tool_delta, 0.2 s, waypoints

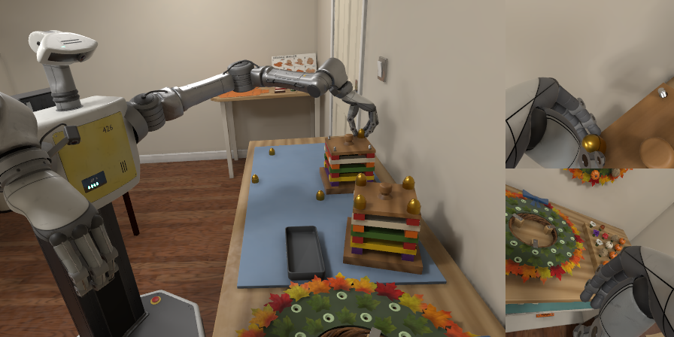R -248 297 352, 0 100 0, 79 0 -61, 30, tips 15 28 134, 25 73 135, 7 74 135, -11 74 132. L 345 387 1076, -1 100 1, -99 -1 14, 18, tips 16 -33 134, 25 -67 135, 7 -69 135, -12 -63 132. Base. Camera 558, -3 42 91, 100 8 0

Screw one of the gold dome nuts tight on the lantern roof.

R500500500500500500501t500500500i500500500 L500499499501501551485t501485496i499509497m500507498
